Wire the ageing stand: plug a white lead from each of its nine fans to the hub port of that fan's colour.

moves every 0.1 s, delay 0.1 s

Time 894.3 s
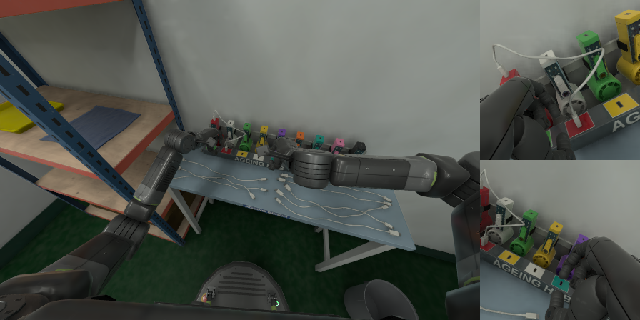C549 R525601341476594526519479596007t518531607i518562608m506544574r490540566l479539560e610559290 L475620375531593517474526407012t517472607i518434608m507457574r490460566l478461560e419612281

R501537509492492487500t500499500i500499500m501500500e488501510 L472497483500505509500
R501536509492492487500t500500499i500498499 L468501493500507512500
R502537509492492487500t500504498i501495498m500500498r500500498l500501498 L464505501500508514500
R501537509492492487500t500501500i500501500m500500501r500500501l500500501 L463506506501508515500
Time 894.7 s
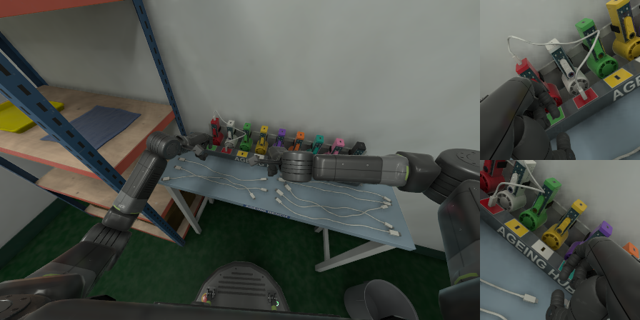C549 R526617344492599513504488599006t518531606i518561608m507544574r490540566l479539559e605560294 L463619367521596516465523409011t518472607i518435608m507457574r490460566l478461560e408611276

R502538510492492486500r500500501 L461507509501508517500
R501530507494494489500r500500501e484504510 L462508509501509517500
R501515503497497494500l501500500 L463508510500509517500
L465510510501508515500
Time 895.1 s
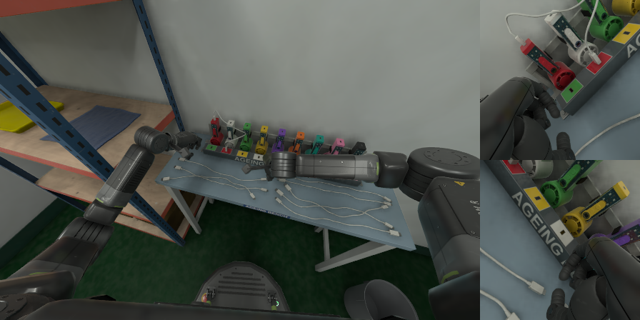C549 R527632348510600502493499600004t518533606i518561607m507543575r490540566l478539560e598563298 L447622370501599516451514414011t518472607i518435608m507457574r490460566l478461560e400604277

L465511511501507515500
L468516512501506513500
L472520514501505510500
L480519511500504507500
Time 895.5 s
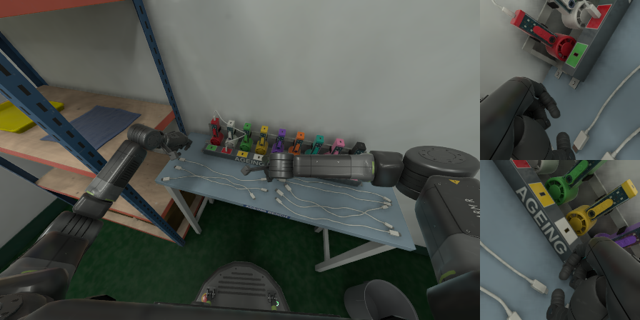C549 R527633348511599501492500600005t518533606i518562607m507544575r490540566l479539560e597563299 L432627375482597518440504420011t517472607i518435608m507457574r490460566l478461560e396599279

L490509506
hold
L501499499
hold
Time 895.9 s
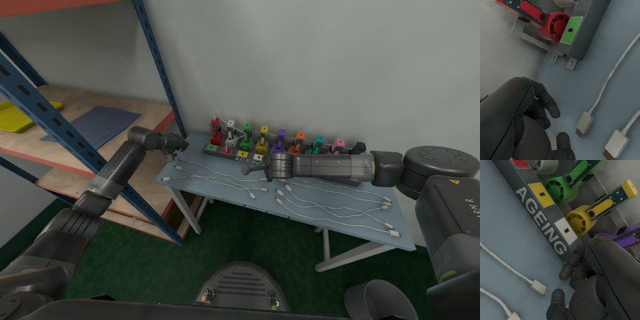C549 R527633348511599501492500600005t518533606i518562607m507544575r490540566l479539560e597563299 L427633378477596518437500422011t517472607i518435608m507457574r490460566l478461560e396598280

hold
R500500499e502515495
Re504530489
Re503539485
Re500539484
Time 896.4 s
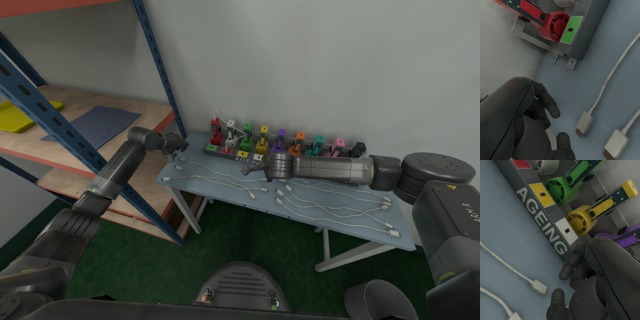C549 R527633348511599501492500600005t518533606i518562607m507544575r490540566l479539560e598569297 L427633378477596518437500422011t517472607i518435608m507457574r490460566l478461560e396598280

Re497539484
Re494538484
Re492538483
Re489537482
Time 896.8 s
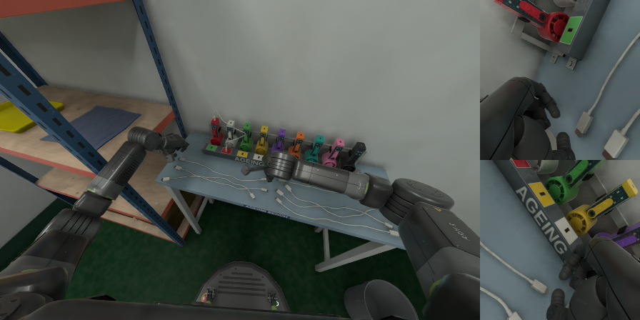C549 R527633348511599501492500600005t518533606i518562607m507544575r490540566l479539560e597584291 L427633378477596518437500422011t517472607i518435608m507457574r490460566l478461560e396598280

Re486536481
R500499499500500500500e482535481 L501498499
Re479534481
Re476533480
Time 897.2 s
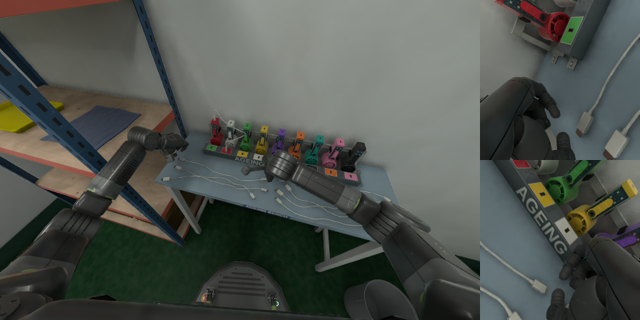C549 R527633348511599501492500600005t518533606i518562607m507544575r490540566l479539560e592599283 L426632378477596518437500422011t517472607i518435608m507457574r490460566l478461560e396598280

Re473531480
Re471528480
R501499499e478520485
R501499499e489509493
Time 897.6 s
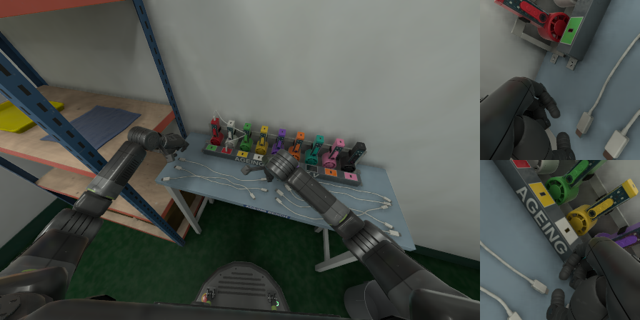C549 R527633348511599501492500600005t518533606i518562607m507544575r490540566l479539560e581611275 L427633378477596518437500422011t518472607i518435608m507457574r490460566l478461560e396598280

hold
hold
hold
R496507499 L504505496499493497500t500499500
R492515498500499501500 L507512494497488494500
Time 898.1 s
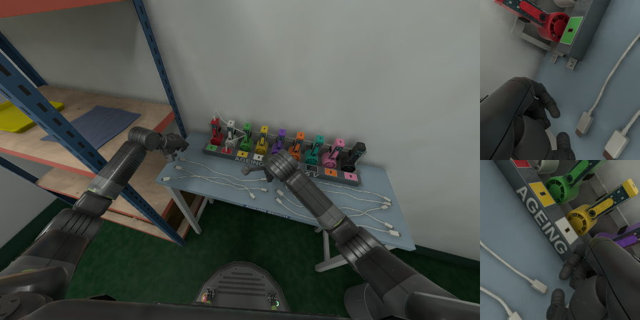C549 R527633348511599501492500600005t518533606i518562607m507544575r490540566l479539560e579614274 L427633378477596518437500422011t517472607i518435608m507457574r490460566l478461560e396598280

R492519497 L508516493496487494500
R496515498 L506514495497490496500
R499512499 L504513497
R500509499 L502511499
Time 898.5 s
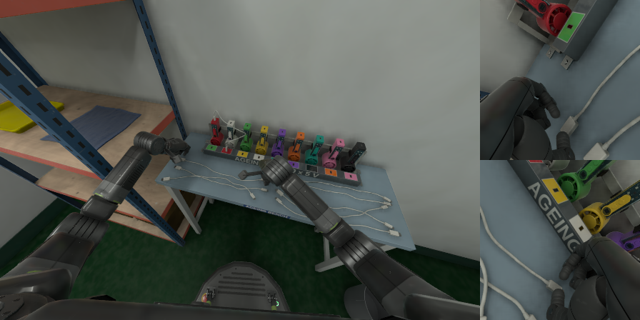C549 R525639348510599501491500600005t518533606i518562607m507544575r490540566l479539560e577615272 L429639376482598511450500413010t517471607i518435608m507457574r490460566l478461560e399602279

R500506499 L501507499
hold
Ri500500501 L500502498
Rt500502500i500498501 Lt500498500i500503500
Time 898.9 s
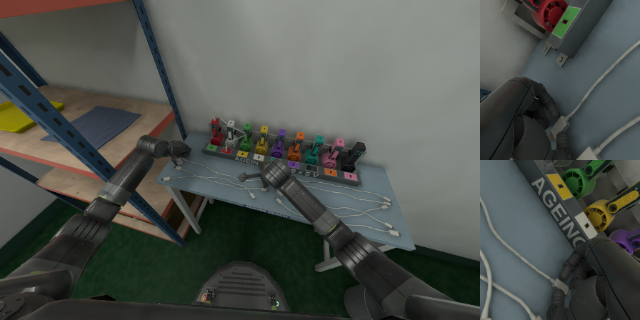C549 R524642348510599501491499600005t518533606i518561607m507544575r490540566l479539560e577616271 L430642376482598511451501413010t517471607i518435608m507457574r490460566l478461560e400603279

Rt500505500i500496501 Lt500496500i500505500
Lt500496500
Ri501496500 L500501499t500497500i500504501
Rt500501499i500497499m500500499 Lt500502499i500500501
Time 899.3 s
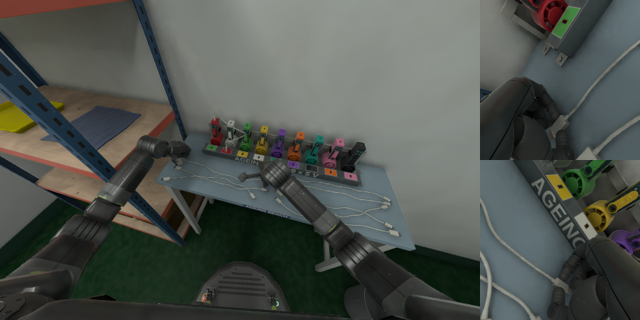C549 R524642348510599502491499600001t518536606i518559608m507544575r490540566l479539560e577616271 L430642376482598511451501413006t517468607i518439607m507457574r490460566l478461560e400603278

Rt501508495i502491495m500500497r500500497l500500498 Lt501495497i501506497m500500498r500500499l501500499
Rt502515490i503486491 Lt502488493i503511493m500500497r500500497l501500497
Rt502516490i503485491m500500497r500500497l501500497 Lt502483491i503515491m500500497
Rt502517490i503484491m500500497r500500497l501501497 Lm500500497r500500497
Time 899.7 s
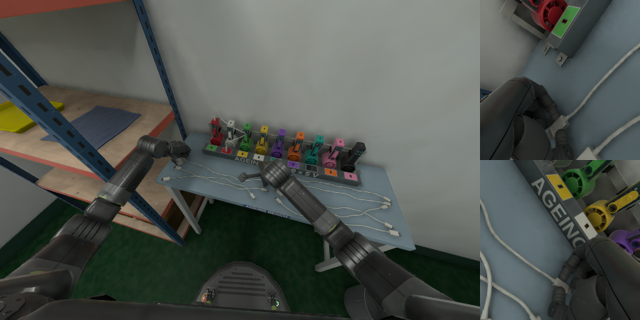C549 R524642348510599502491499600000t518536606i518558607m507544572r490540564l479539558e577616271 L430642376482598511451501413004t518467606i519440606m507457573r490460565l479461559e400603278

R501497499m500500497r500500497 L501496498t502483491i501516492m500500497r500500497l501500498
R501492499499499500500m500500497r500500497l500500498 L502491497m500500497l501500498
R503485499500497499500i503484490m500500497r500500497l500500498 L503484495500501500500t502485492i501515492m500500497r500500497l500500498
R505480498500495499500 L505479492t502489494i500511494m500500497r500500497l500500498
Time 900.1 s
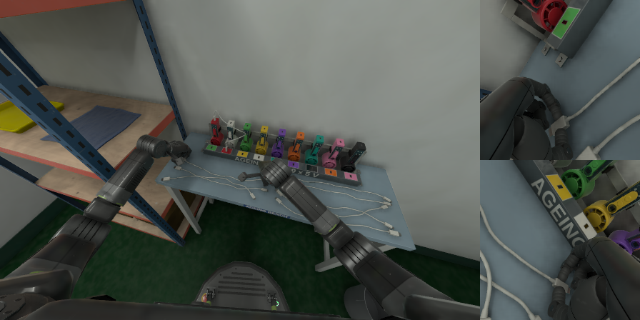C549 R524641348510599501491500600000t518536606i519558608m507544569r490540561l479540555e577616271 L430641376482598510451500413003t517466606i521441607m507457569r490460561l479461556e399603278

R508479497501493499500t502517489m500500497r500501497l500501498 L509479487500502499500t502493496i499507496m500500497l500500498
R512482496500490498500 L513482482499503499500i501507496m500500497r500499497l500499498
R517488495501486497500m500500497l500501498 L518489474499505499500m500500497l500499498
R521494495501485497500 L522495469499505499500m500499498
